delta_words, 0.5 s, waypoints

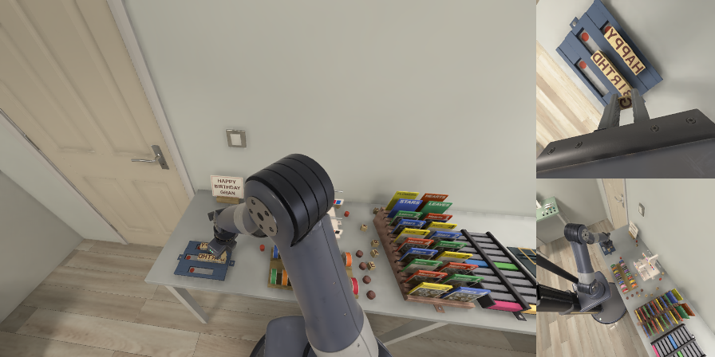R -176 652 332, -26 97 3, 50 10 86, 21. Base. Camera 730, 0 65 76, 100 0 0

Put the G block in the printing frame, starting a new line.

R left 45 down 9 near 42 tipaway 8 ccw 21 tipleft 6 close 21
